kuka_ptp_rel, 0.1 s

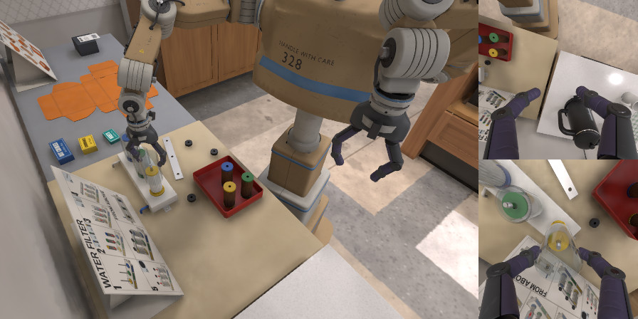R joints 98 27 -123 66 -65 18 20, 480 -328 189, 0 0 -100, -35 94 0, 52, tips 0 -34 146, 0 35 146. L joints 138 20 -120 86 -84 45 57, 406 237 463, 0 0 -100, -1 100 0, 54, tips 0 35 146, 0 -35 147. Torso joints 631. Base. Camera 871 255 888, -59 -37 -72, -56 82 4

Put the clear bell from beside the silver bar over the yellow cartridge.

R: PTP_REL {A1 -1.22, A2 -0.37, A3 -0.11, A4 -0.97, A5 0.83, A6 -0.29, A7 -0.23}
R: GRIP(36.9)
L: GRIP(53.7)
